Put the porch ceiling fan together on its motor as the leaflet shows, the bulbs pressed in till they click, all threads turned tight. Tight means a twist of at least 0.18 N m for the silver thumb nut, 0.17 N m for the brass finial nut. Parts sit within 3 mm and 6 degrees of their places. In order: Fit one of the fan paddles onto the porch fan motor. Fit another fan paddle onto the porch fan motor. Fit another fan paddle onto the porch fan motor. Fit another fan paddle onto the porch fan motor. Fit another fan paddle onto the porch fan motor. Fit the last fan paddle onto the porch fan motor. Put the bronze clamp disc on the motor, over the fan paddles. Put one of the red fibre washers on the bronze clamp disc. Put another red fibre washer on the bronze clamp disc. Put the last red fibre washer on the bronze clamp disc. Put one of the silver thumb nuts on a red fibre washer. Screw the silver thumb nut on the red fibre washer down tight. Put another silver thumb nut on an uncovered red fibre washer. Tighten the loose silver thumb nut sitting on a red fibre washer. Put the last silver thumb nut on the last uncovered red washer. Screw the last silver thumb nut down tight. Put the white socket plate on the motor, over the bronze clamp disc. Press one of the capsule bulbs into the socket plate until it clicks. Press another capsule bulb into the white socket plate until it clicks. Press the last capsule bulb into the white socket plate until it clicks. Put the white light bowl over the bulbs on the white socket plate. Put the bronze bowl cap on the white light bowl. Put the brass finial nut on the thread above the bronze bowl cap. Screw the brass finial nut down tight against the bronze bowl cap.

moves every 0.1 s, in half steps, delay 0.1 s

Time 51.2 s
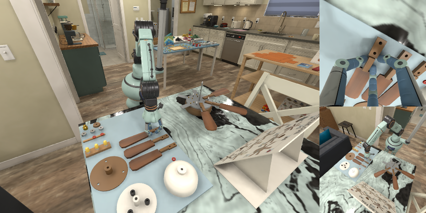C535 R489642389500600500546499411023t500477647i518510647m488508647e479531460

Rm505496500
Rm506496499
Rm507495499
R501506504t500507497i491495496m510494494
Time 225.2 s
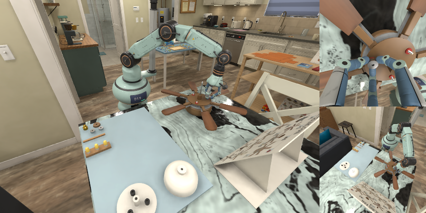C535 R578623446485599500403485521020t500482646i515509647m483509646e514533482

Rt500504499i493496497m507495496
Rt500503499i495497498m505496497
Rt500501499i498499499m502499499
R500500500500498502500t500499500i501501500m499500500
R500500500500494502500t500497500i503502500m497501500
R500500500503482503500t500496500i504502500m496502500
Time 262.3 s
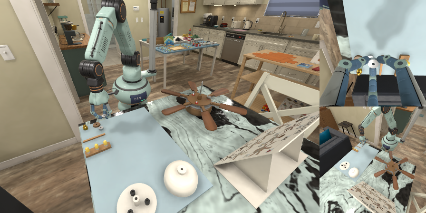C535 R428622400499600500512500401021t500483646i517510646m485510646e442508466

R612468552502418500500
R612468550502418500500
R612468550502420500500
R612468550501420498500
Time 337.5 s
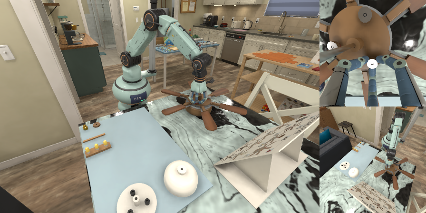C535 R556623434507599513478515404020t500481647i516508646m484508646e494519474

R498498499510608514500
R498500499510608514500i490497496m509496497
R498500499510608514500
R498498500508608515500
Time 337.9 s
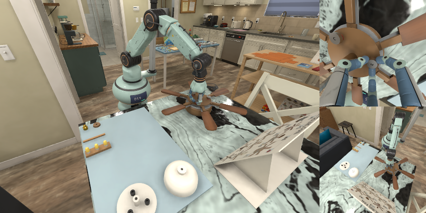C535 R556623434508599514413513452020t500481647i515508645m483508646e494519474

R498498500508608515500i492496496m511496495
R498500500510608514500
R498500499510600514500
R500500498506562509500
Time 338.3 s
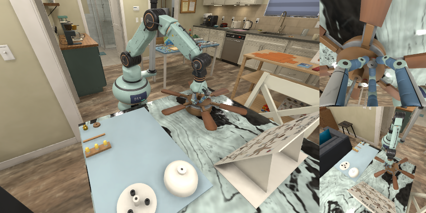C535 R556623434508599513405503532020t500482647i515509645m483509647e494519474

hold
R498498500
Rt500508496i493495497
Rt500507497i495496498m508496496
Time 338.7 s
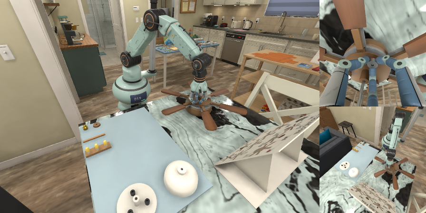C535 R556623433508599514418498557020t500482646i515509645m483509647e494519474

Rt500502499i498499499m503499499
R498500499500498500500t500499500i501501500m499501500
R498500499500494498500t500497500i502502500m497502500
R500498498501482496500t500495500i504503500m496503500
R500498500499448490500
R500498500498412484500
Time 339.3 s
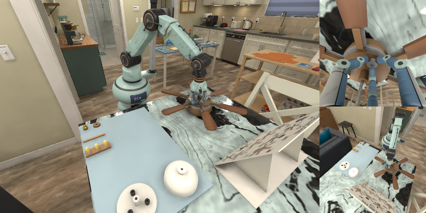C535 R556623433508599514414500551027t500479646i517510645m480511647e494519474

R500498500493396481500i502501501m499501499
R500498498491394480500t500499500
R500498500489392480500i502500501
R500500500489394482500
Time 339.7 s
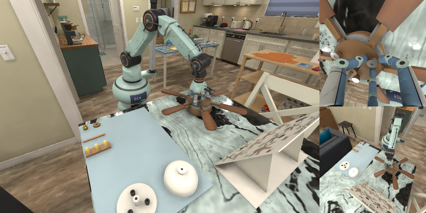C535 R556622433510598517403513481032t500476646i520512646m478513647e493519473

R500500500489394482500
R500502500489394482500
R500500500489394480500
R500500500489392480500
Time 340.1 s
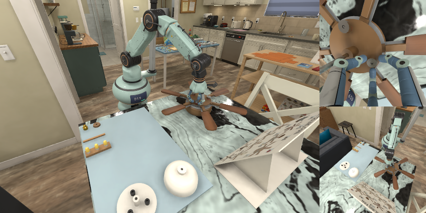C535 R556622433509598517450520416033t500475647i521512646m478513646e494519473

R500500500489394482500
R500500500489394482500
R500500500489394482500
R500500500489394482500
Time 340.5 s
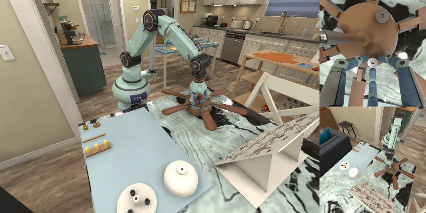C535 R556622433510598518530514406033t500475647i521512646m478513646e493519473

R500500500489394480500
R500500500489394480500
R500500500487392483500
R500500500487392483500
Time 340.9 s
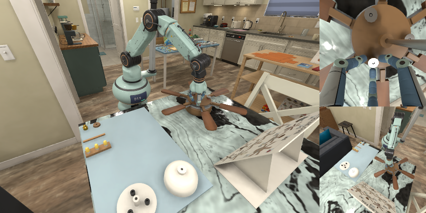C535 R556622433510598518590499457033t500475647i521512646m478513646e493519473

R502500500489394480500
R500500500489394482500
R500500500489394482500
R500500500489394480500
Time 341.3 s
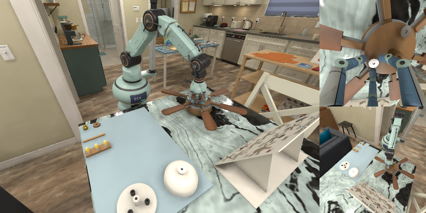C535 R556622433510598517592484537033t500475647i521512646m478513646e494519473

R500500500487394481500
R500500500487394483500
R500500500487394483500
R500500500487394483500
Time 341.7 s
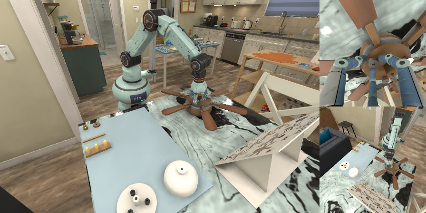C535 R556622433510598517533481592033t500475647i521512646m478513646e494519473

R500502502486392485500
R500504502485400489500
R500502500488440495500
R500500500495478497500
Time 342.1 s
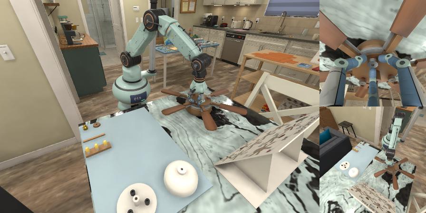C535 R556623433508599515456490589033t500475647i521512646m478513646e494519474

hold
hold
R500500500500502500500t500505500i496498500m505498500
R500500500500506502500m509495500
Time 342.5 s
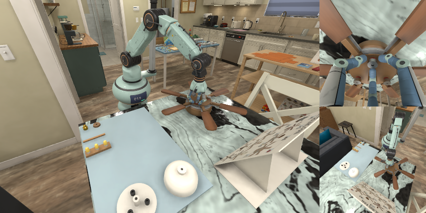C535 R556623433508599514447493584033t500475647i521512646m478513646e494519474

R500500500500516502500t500505500i496498500m504498500
R500500500503528503500t500505500i496498500m499500500
R500500500506552507500t500504500i496498500m499500499
R500502500507578511500t500501499i499499499m504497498
